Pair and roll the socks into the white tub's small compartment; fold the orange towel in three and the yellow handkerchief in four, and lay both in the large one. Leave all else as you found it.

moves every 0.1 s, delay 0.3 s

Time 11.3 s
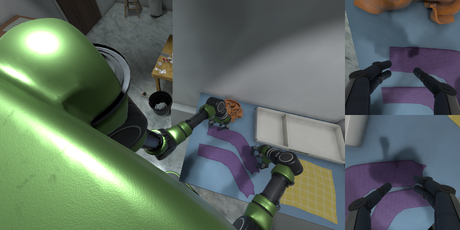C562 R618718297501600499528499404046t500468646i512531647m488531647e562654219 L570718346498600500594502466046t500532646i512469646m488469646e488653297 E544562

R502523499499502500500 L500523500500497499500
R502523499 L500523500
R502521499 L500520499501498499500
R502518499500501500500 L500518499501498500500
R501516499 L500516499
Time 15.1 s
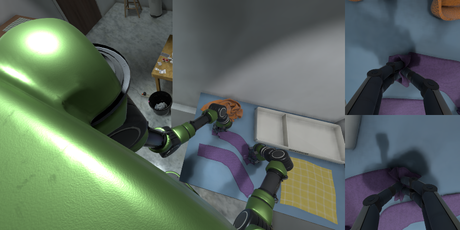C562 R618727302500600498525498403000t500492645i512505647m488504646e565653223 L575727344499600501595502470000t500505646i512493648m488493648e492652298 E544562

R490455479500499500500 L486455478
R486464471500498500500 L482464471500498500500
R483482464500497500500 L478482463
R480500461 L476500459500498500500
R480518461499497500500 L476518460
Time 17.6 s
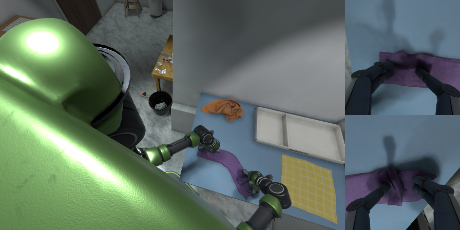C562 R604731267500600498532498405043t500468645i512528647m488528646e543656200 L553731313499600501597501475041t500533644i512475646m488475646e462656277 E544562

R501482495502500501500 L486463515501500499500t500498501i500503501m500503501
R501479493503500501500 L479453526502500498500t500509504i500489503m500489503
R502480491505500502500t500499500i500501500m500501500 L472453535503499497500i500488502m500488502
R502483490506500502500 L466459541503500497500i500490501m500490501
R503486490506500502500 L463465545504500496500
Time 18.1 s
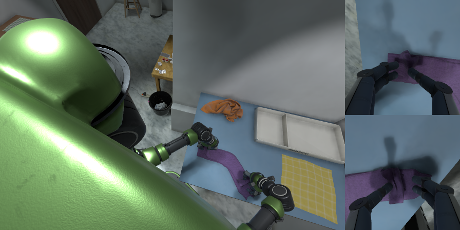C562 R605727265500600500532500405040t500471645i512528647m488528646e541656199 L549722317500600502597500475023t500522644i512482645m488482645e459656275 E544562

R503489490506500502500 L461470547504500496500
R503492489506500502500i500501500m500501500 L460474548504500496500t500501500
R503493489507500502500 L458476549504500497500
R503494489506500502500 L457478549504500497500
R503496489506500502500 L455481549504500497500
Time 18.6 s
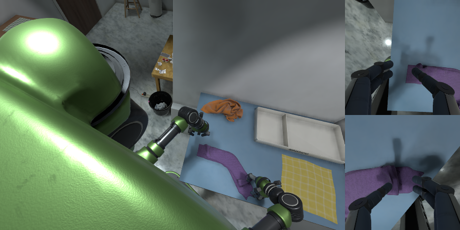C562 R607722261497600508532509406042t500470645i512529647m488529646e539656199 L534708335506600506597496475039t500528646i512472646m488472646e459655269 E544562

R503497490506500502500t500499500 L453483547504500497500
R502499491505500502500 L450486544503500497500
R502500492504500501500 L450489539503500498500
L462493527
hold
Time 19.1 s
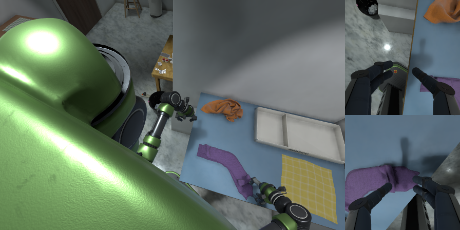C562 R608720257494598517532518407043t500469645i512529647m488529646e537655200 L516700355511599511596492474040t500529646i512472646m488472646e466656272 E544562

hold
hold
hold
hold
R499499499
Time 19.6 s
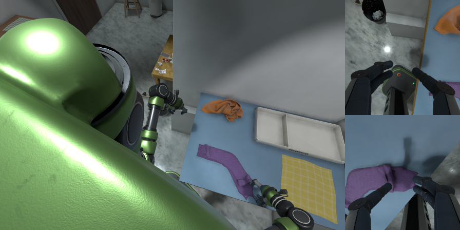C562 R608720256493598519531520407044t500469645i512529647m488529646e537655201 L507699362512598513596491474040t500529646i512472646m488472646e468656275 E544562

Rt500497500i500503500m500503500
R499501499
R498502499t500496500i500505500m500504500
R498505500t500496500i500504500m500504500
R497506500499500500500t500496500i500504500m500504500
R496509500t500496500i500505500m500505500
R496511500t500496500m500504500
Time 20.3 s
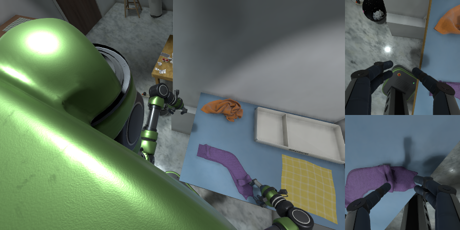C562 R608721256493598519531520407050t500466645i512533647m488533646e537655201 L507699362512598513596492474040t500529646i512472646m488472646e468656275 E544562

R495513501499500499500t500495500i500505500m500505500
R495515501i500504500m500504500
R495519501t500496500i500505500m500505500
R496521500499500500500t500505500i500495500m500495500
R497516501t500505500i500495500m500495500
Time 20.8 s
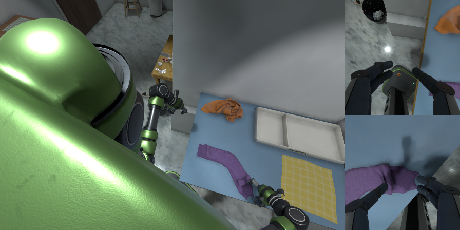C562 R607725256494598518532519407063t500459645i512539647m488539646e537655200 L507699362512598513596492474040t500529646i512472646m488472646e468656275 E544562

R498509502t500505500
R498503503t500505500i500495500m500495500
R497503503t500505500m500495500
R497503503t500505500i500495500m500495500
R498502503t500505500m500495500
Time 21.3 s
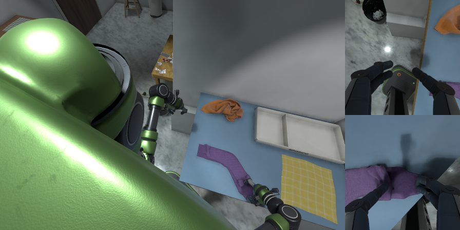C562 R606731257494599516532517407057t500463645i512537646m488536646e538656200 L507699362512598513596492474040t500529646i512472646m488472646e468656275 E544562

R498502503t500505500i500496501m500495500
R498502504t500505500i500496501m500495500
R497502504t500505500m500495500
R497502504t500505500i500496501m500495500
R497502503t500504500i500496501m500495500
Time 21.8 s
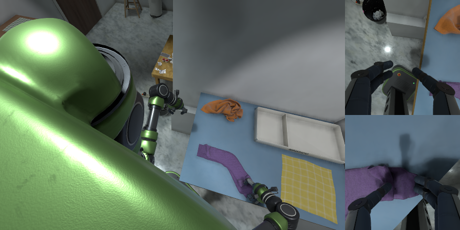C562 R605731258494599516532517407043t500470645i512532646m488529646e538656200 L507699362512598513596492474040t500529646i512472646m488472646e468656275 E544562

R498502503t500504500i500496501m500495500
R498502503t500504500i500496501m500495500
R498502503t500504500i500496501m500495500
R498502503t500504500i500496500m500495500
R498502503t500504500i500496500m500495500
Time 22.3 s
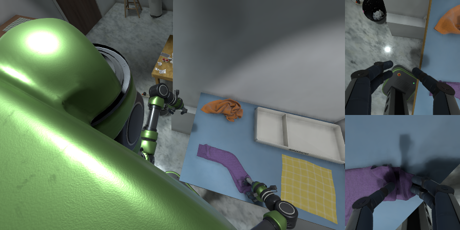C562 R605731260494599516532517407030t500477645i512526646m488522646e538656200 L507699362512598513596492474040t500529646i512472646m488472646e468656275 E544562

R497502503t500504500i500496501m500495500
R497501503t500504500i500497501m500495500
R497501503t500504500i500497501m500495500
R498501503t500504500i500496500m500495500
R498502503t500504500i500496500m500495500
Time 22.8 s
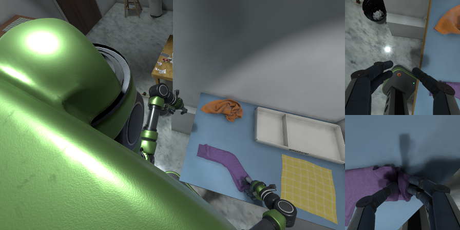C562 R604732261494599516532517407018t500482645i512520646m488515647e538656200 L507699362512598513596492474040t500529646i512472646m488472646e468656275 E544562

R498502503t500504500i500496500m500495500
R498501503t500504501i500496501m500494500
R498501503t500504500m500494499
R498502503t500505500i500496500m500493499
R498502503t500505500i500494500m500493499
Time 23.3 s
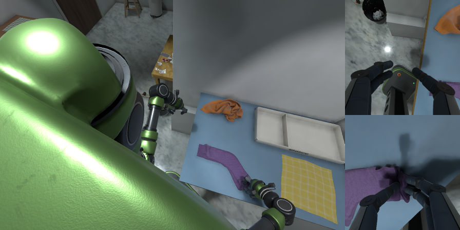C562 R604732263494598517532518407007t500488645i512514646m488509647e539656200 L507699362512598513596492474040t500529646i512472646m488472646e468656275 E544562

Rt500503500m500493499
Rt500499500i500494500m500497499
Ri500493499m500497498
Ri500493499
Ri500493499
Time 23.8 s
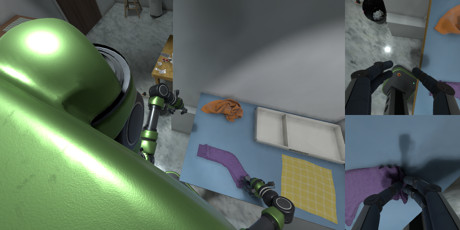C562 R604731264494598517532518407000t500492646i512510647m488507649e539656200 L507699362512598513596492474040t500529646i512472646m488472646e468656275 E544562

Rt500503499i500496498m500495498
Rt500509496i500493496m500490496
Rt500515493i500489494m500486494
Rt500516492i500488494m500485493
R498502499t500515493
hold
R498500499
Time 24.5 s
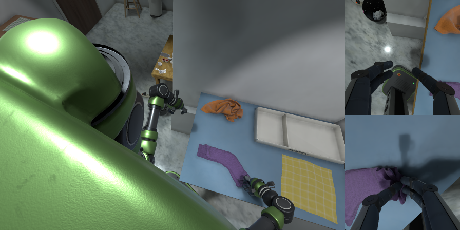C562 R603732264494598517532518407000t500491645i512505647m488505647e539656200 L507699362512598513596492474040t500529646i512472646m488472646e468656275 E544562

R498492502498500499500
R497483506494500498500
R495475512489500497500
R494473518484500495500
R493476522481501494500
R492482525479501493500
R492489526478501493500
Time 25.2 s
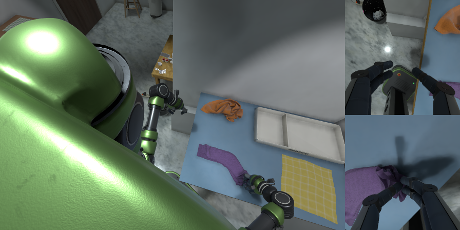C562 R602726267497600507532507406000t500492645i512505646m488505647e540656198 L507699362512598513596492474040t500529646i512472646m488472646e468656275 E544562

R492495526478501493500
R492502525478501493500
R492508524479501493500
R493514520481501493500
R494517516483501494500t500513494m500487494
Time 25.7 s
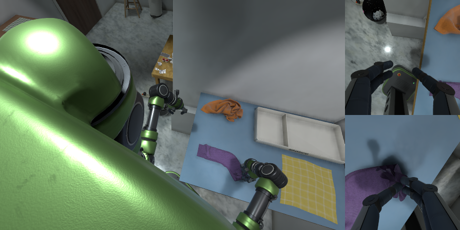C562 R599722277507597476530475408000t500492645i512504646m488505647e549656205 L507699362512598513596492474040t500529646i512472646m488472646e468656275 E544562

R496513509489500496500t500506496i500497497m500495496
Rt500493500i500510500m500509499
Rt500484501i500518500m500517499
R500499499t500483502i500518501m500518500
R500498499t500489501i500511500m500512500
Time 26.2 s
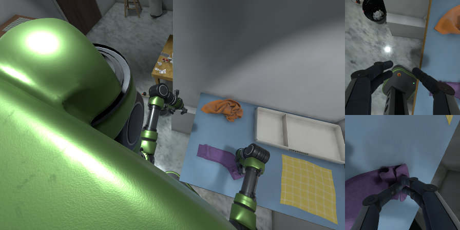C562 R597727282514588455527453416000t500492644i512506646m488507646e555655216 L507699361512598513596492474040t500529646i512472646m488472646e468656274 E544562

R500498499m500505500
R500498499t500498500i500501500
R500496500502500500500t500498500i500501500
R499488502507500502500t500499500
R498481503514500504500
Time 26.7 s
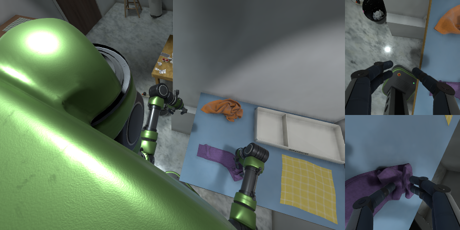C562 R597726282514588455527453416030t500476645i512523646m488523646e555655216 L507699362512598513596492474040t500529646i512472646m488472646e468656275 E544562

R499478500519500506500
R501481495521500507500i500501500m500501500
R503485490521500507500
R504489487521500507500t500499500i500501500m500502500
R504492485522500507500
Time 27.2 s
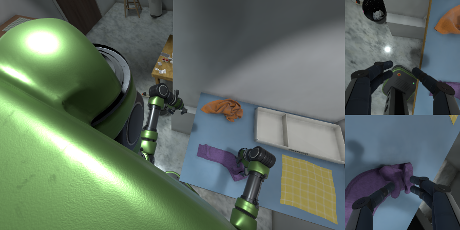C562 R597720283508596472529471409032t500475645i512524646m488523646e552656209 L507699361512598513596492474040t500529646i512472646m488472646e468656274 E544562

R504494483522500506500i500501500
R505496482522500506500
R505498481521500506500t500499500i500501500m500501500
R506503481521500506500i500501500
R505508482520500506500
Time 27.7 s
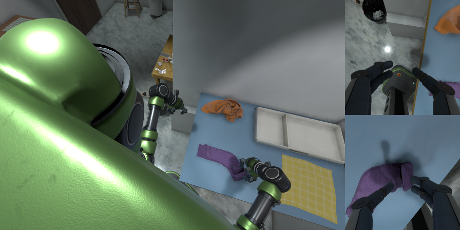C562 R599717278499600502530503405034t500474645i512525646m488525646e544656199 L507699362512598513596492474040t500529646i512472646m488472646e468656275 E544562

R503508487514500504500
hold
hold
hold
hold
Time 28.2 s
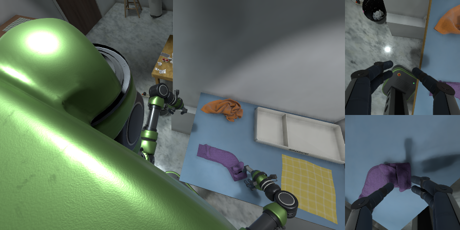C562 R600719273491596526529528408036t500473645i512526646m488526646e538655198 L507699362512598513596492474040t500529646i512472646m488472646e468656275 E544562

R497515500500504500500
R495530501500507500500
R494538501500507500500
R496534501499505499500t500504500i500496500m500496500
R497522501t500505500i500495500
R499511502t500505500m500496500
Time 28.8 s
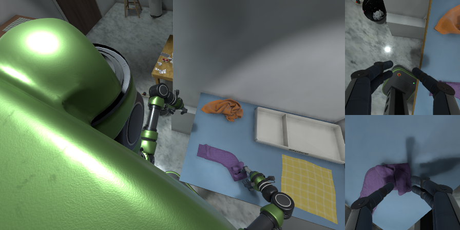C562 R599726274492596527524528407036t500473645i512526646m488526646e537655197 L507699362512598513596492474040t500529646i512472646m488472646e468656275 E544562

R499503502500501500500t500505500i500495500m500496500
R499502503t500505500m500497501
R498502503t500505500i500496501m500497501
R498502503t500505500i500496501m500497501
R498502503t500505500i500496501m500496501
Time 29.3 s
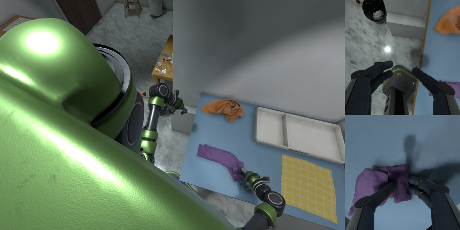C562 R599732275494596526522527406022t500480645i512519646m488519646e539655198 L507699362512598513596492474040t500529646i512472646m488472646e468656275 E544562

R498501503t500505500i500495500m500496500
R499501503t500505500i500495500m500496500
R499501503t500505500i500495500m500496500
R499501503t500505500i500496500m500496501
R499501503t500506500i500495500m500496501
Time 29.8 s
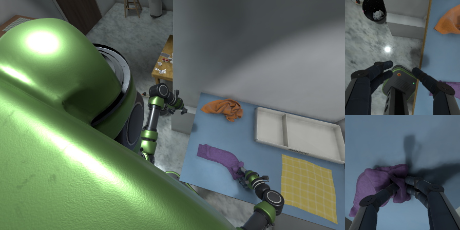C562 R599732276494596526522527406008t500487646i512512646m488513646e539655198 L507699362512598513596492474040t500529646i512472646m488472646e468656275 E544562

R499501503t500506499i500495500m500496500
R499499503t500507499i500495500m500495500
R498492504499499499500t500502499i500494500m500494500
R498483506496499499500i500498499
R496473511491499497500m500492499
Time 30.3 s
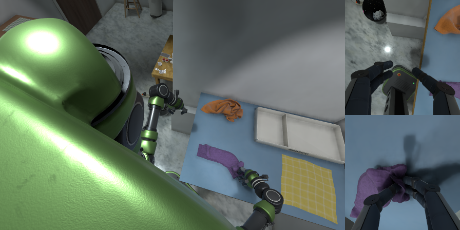C562 R599732277494596526522527406001t500491647i512509647m488510647e540656198 L507699362512598513596492474040t500529646i512472646m488472646e468656275 E544562

R495468515486499496500t500505498i500495498m500497498
R493470519482498494500t500511496i500491497m500493497
R493474522480498494500t500516493i500487495m500490495
R492481523478498494500t500519490i500485493m500486493
R493486524478498493500t500518491
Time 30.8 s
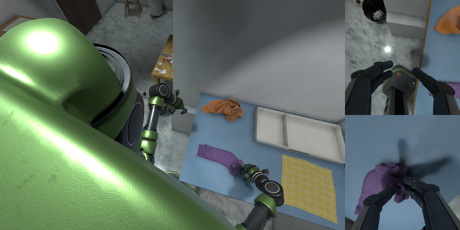C562 R597723281498599513524513404000t500491647i512508648m488507648e542656198 L507699362512598513596492474040t500529646i512472646m488472646e468656275 E544562

R492492524477498493500
R492496524478498493500m500487494
R492500523478498494500
R493504522477498494500
R493510521477498494500
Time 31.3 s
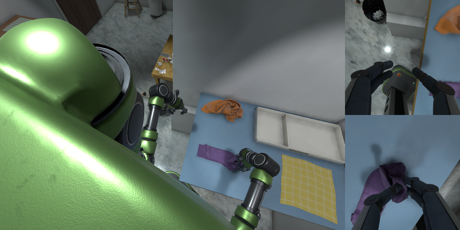C562 R594718290508598481527480406000t500492646i512507648m488506647e552656209 L507699362512598513596492474040t500529646i512472646m488472646e468656275 E544562

R493515521478498494500
R494520517480498495500
R495521513484499496500t500516492
R497516507489499498500t500508495i500492496m500494496
R498508502t500494498i500505498m500507498
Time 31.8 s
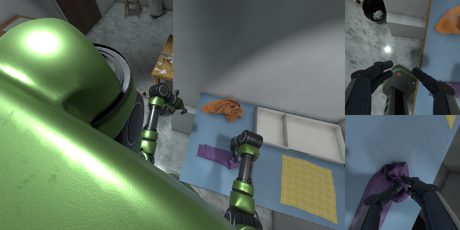C562 R591722298517586452526449418000t500493646i512507648m488506647e558652230 L507699361512598513596492474040t500529646i512472646m488472646e468656274 E544562

Rt500484500i500514499m500515499
R500499499t500483501i500516500m500517500
R500498499m500512501
R500498499t500495500i500505500
R500498499t500499500m500501500
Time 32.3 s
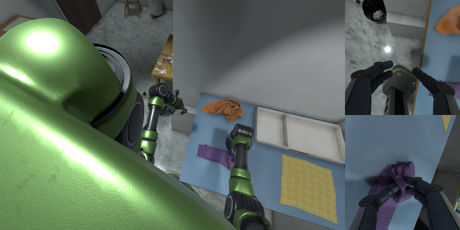C562 R591726300519581444526441424021t500480645i512518647m488518646e560650238 L507699361512598513596492474040t500529646i512472646m488472646e468656274 E544562

R500497499502500500500
R499489501508500502500t500501500
R499482501515501504500t500501500
R500479498520501506500t500500501
R501482493523501507500t500499500
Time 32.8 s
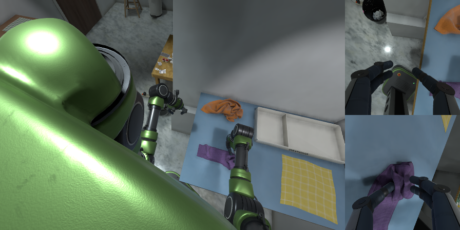C562 R591725300518582446526443422031t500475645i512523647m488523646e559650236 L507699361512598513596492474040t500529646i512472646m488472646e468656274 E544562

R503486488523500507500
R504489485524500507500i500501500m500501500
R505491483523501507500
R505492481523501507500i500501500
R505494480523501507500i500501500
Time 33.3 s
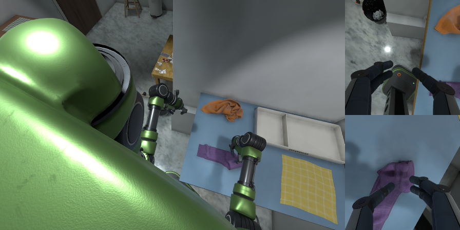C562 R591718299509596473530472409031t500475646i512523647m488523646e556655219 L507699361512598513596492474040t500529646i512472646m488472646e468656275 E544562

R506496479524501507500t500499500m500501500
R506498478524501507500
R506500478524501507500i500501500
R506505477523501508500
R506509478521501507500
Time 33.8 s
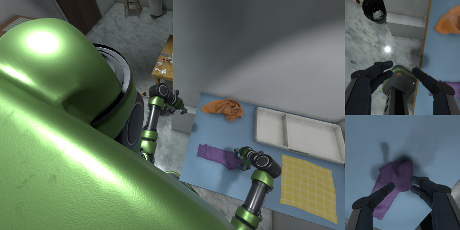C562 R593716292498600506530506405033t500474646i512524647m488524646e548656203 L507699362512598513596492474040t500529646i512472646m488472646e468656275 E544562

R505508484515501505500
R502505492509500502500
hold
hold
R499500499500500500500
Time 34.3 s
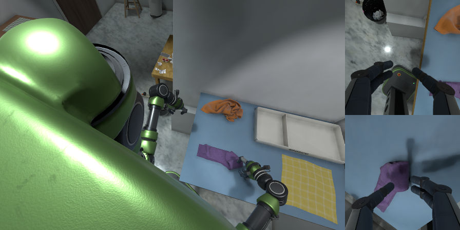C562 R596718286490594532527533410034t500474646i512525647m488525646e540656198 L507699362512598513596492474040t500529646i512472646m488472646e468656275 E544562

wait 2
R497514502500505500500
R494529506500509500500
R493537506500510500500
R494534505500507500500t500504500i500496500m500496500
R497522503t500505500i500495500m500495500
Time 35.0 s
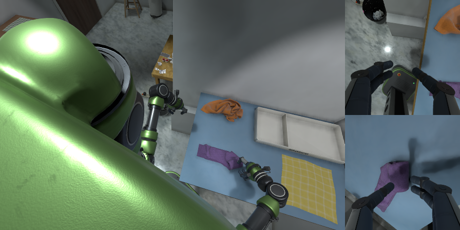C562 R595721286491594533525534409034t500474646i512525647m488525646e540656197 L507699362512598513596492474040t500529646i512472646m488472646e468656275 E544562

R498511502t500505500i500495500
R499503502t500505500i500495500m500495500
R499502502t500505500i500495500m500496500
R499501502t500505500i500496500m500496500
R499501502t500506500i500495500m500496500
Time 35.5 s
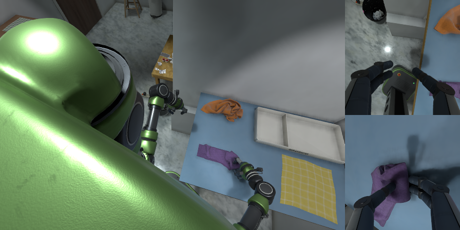C562 R594731288493594533518534408024t500479646i512520646m488520646e541656197 L507699362512598513596492474040t500529646i512472646m488472646e468656275 E544562

R499501502i500496500m500496500
R499501502t500506499i500495500m500496500
R499501502t500501499i500495500m500495500
Ri500495500m500495500
R499501502i500494500m500495500
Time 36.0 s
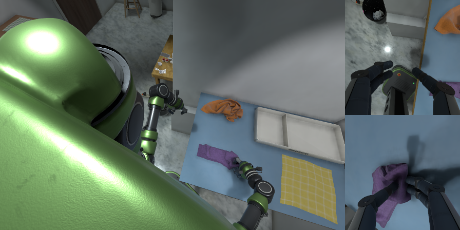C562 R593731289493594534518534408013t500484646i512514647m488514646e542656198 L507699362512598513596492474040t500529646i512472646m488472646e468656275 E544562

R499501502i500494500m500495500
R499501503t500499501i500494500m500494500
R499500503i500493499m500494499
R497492503498499498500i500493499m500493499
R496483503497497495500t500501500i500494499m500493500
